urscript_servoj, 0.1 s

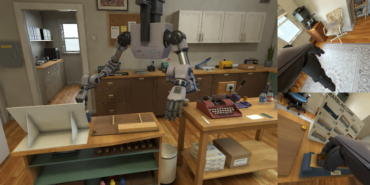R joints -22 38 109 38 -47 -5, 376 -408 968, -1 0 -100, 96 27 -1, 19, tips 16 31 124, 22 63 125, 5 65 125, -12 43 56, -28 40 51. L joints 6 21 119 18 -86 10, 488 350 1126, 0 0 -100, -100 0 0, 96, tips 15 12 123, 26 -105 124, 5 -106 125, -16 -106 122, -40 -102 103. Torso joints 666. Base. Camera 1244 580 1478, -83 -47 -30, -49 87 -1
servoj([-0.3831, 0.6651, 1.9109, 0.6665, -0.8263, -0.0827]) # right
rq_move(205) # right
set_thumb([0.016, 0.031, 0.124]) # right
set_index([0.022, 0.063, 0.125]) # right
set_middle([0.005, 0.065, 0.125]) # right
set_ring([-0.012, 0.043, 0.056]) # right
set_little([-0.028, 0.040, 0.051]) # right
servoj([0.0990, 0.3744, 2.0731, 0.3197, -1.4956, 0.1794]) # left
rq_move(0) # left
set_thumb([0.015, 0.012, 0.123]) # left
set_index([0.026, -0.105, 0.124]) # left
set_middle([0.005, -0.106, 0.125]) # left
set_ring([-0.016, -0.106, 0.122]) # left
set_little([-0.040, -0.102, 0.103]) # left
set_torso([0.666])
set_base([0.000, 0.000, 0.0000])

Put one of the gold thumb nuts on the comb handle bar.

servoj([-0.3732, 0.4598, 1.9259, 0.1518, -0.9262, 0.4640]) # right
rq_move(244) # right
set_thumb([0.018, 0.053, 0.116]) # right
set_index([0.021, 0.052, 0.122]) # right
set_middle([0.005, 0.052, 0.120]) # right
set_ring([-0.012, 0.043, 0.055]) # right
servoj([0.0990, 0.3726, 2.0733, 0.3174, -1.4966, 0.1781]) # left
